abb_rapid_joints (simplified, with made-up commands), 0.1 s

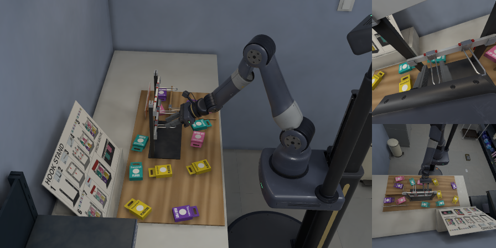R joints 28 39 107 129 31 30, 573 -174 155, 85 0 -53, 0 -100 0, 31. Torso joints 554. Base. Camera 498 1147 1277, 0 -76 -65, -100 -2 3
MoveAbsJ [28.2,39.1,107.4,129.5,31.0,30.2], v10, fine, tool0;
g_MoveTo 30.5;
Set_torso [554.3];
Set_base [0.0,0.0,0.0];

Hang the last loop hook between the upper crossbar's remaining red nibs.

MoveAbsJ [34.9,36.1,106.8,113.5,31.1,41.9], v800, fine, tool0;
g_MoveTo 32.8;
Set_base [0.1,-0.1,0.0];
